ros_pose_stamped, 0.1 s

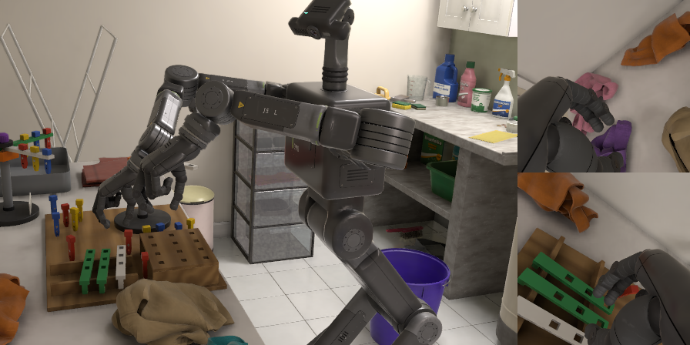R 551 -23 959, -1 0 -100, 99 -11 -1, 29, tips 15 25 124, 24 69 125, 6 69 125, -10 40 66, -21 39 59. L 498 316 1125, 0 0 -100, -100 0 0, 30, tips 15 -24 124, 23 -69 125, 6 -69 125, -10 -41 66, -21 -39 59. Base. Camera 684 1395 1542, -32 -90 -30, -95 32 4
right_pose: {position: {x: 0.5513, y: -0.0225, z: 0.9594}, orientation: {x: -0.746, y: -0.665, z: 0.003, w: 0.002}}
right_gripper: {position: 0.0289}
right_thumb: {thumb_x: 0.0151, thumb_y: 0.0248, thumb_z: 0.1240}
right_index: {index_x: 0.0238, index_y: 0.0690, index_z: 0.1254}
right_middle: {middle_x: 0.0060, middle_y: 0.0686, middle_z: 0.1249}
right_ring: {ring_x: -0.0100, ring_y: 0.0404, ring_z: 0.0661}
right_little: {little_x: -0.0210, little_y: 0.0395, little_z: 0.0592}
left_pose: {position: {x: 0.4978, y: 0.3156, z: 1.1250}, orientation: {x: 0.707, y: -0.707, z: 0.000, w: 0.001}}
left_gripper: {position: 0.0305}
left_thumb: {thumb_x: 0.0152, thumb_y: -0.0238, thumb_z: 0.1243}
left_index: {index_x: 0.0234, index_y: -0.0692, index_z: 0.1254}
left_middle: {middle_x: 0.0064, middle_y: -0.0695, middle_z: 0.1251}
left_ring: {ring_x: -0.0098, ring_y: -0.0406, ring_z: 0.0656}
left_little: {little_x: -0.0210, little_y: -0.0394, little_z: 0.0593}
base: {forward: 0.0000, left: 0.0000, turn_left: 0.000}

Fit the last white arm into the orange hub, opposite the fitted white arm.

right_pose: {position: {x: 0.5522, y: 0.0314, z: 0.9295}, orientation: {x: -0.749, y: -0.663, z: 0.001, w: -0.002}}
right_gripper: {position: 0.0293}
right_thumb: {thumb_x: 0.0149, thumb_y: 0.0244, thumb_z: 0.1242}
right_index: {index_x: 0.0238, index_y: 0.0692, index_z: 0.1255}
right_middle: {middle_x: 0.0060, middle_y: 0.0692, middle_z: 0.1250}
right_ring: {ring_x: -0.0101, ring_y: 0.0407, ring_z: 0.0662}
right_little: {little_x: -0.0215, little_y: 0.0396, little_z: 0.0592}
left_pose: {position: {x: 0.4978, y: 0.3152, z: 1.1241}, orientation: {x: 0.708, y: -0.707, z: -0.001, w: 0.001}}
left_gripper: {position: 0.0306}
left_thumb: {thumb_x: 0.0150, thumb_y: -0.0234, thumb_z: 0.1247}
left_middle: {middle_x: 0.0056, middle_y: -0.0690, middle_z: 0.1249}
left_ring: {ring_x: -0.0098, ring_y: -0.0406, ring_z: 0.0652}
left_little: {little_x: -0.0214, little_y: -0.0394, little_z: 0.0587}
base: {forward: 0.0000, left: -0.0001, turn_left: 0.000}
